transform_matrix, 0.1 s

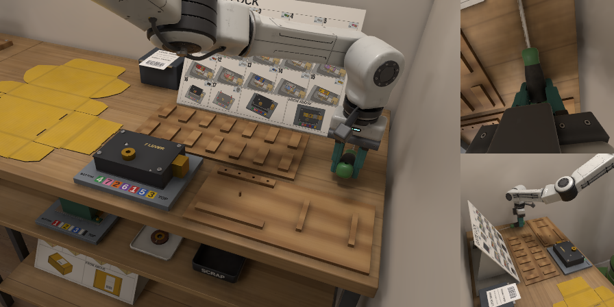R 818 -277 884, 1 0 -100, -1 -100 0, 32. Base. Camera 155 -299 1368, 74 31 -60, 41 -91 4
matrix: 1.000 -0.006 0.010 0.818 -0.006 -1.000 0.003 -0.277 0.010 -0.003 -1.000 0.884; gripper: 0.032
base: 0.000 0.000 0.000

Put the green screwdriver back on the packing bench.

matrix: 1.000 -0.006 0.005 0.816 -0.006 -1.000 0.003 -0.276 0.005 -0.003 -1.000 0.871; gripper: 0.029
